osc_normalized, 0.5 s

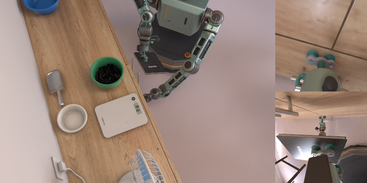R 543 -87 598, 47 15 -87, -44 -81 -38, 0. L 746 -81 250, 75 -64 -12, -65 -76 0, 0. Camera 1375 213 2018, -39 -15 -91, -40 92 1

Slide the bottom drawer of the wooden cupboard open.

[0.000, 0.002, 0.000, 0.000, 0.000, 0.000, 1.00, 0.023, -0.018, 0.000, 0.000, 0.000, 0.000, 1.00]
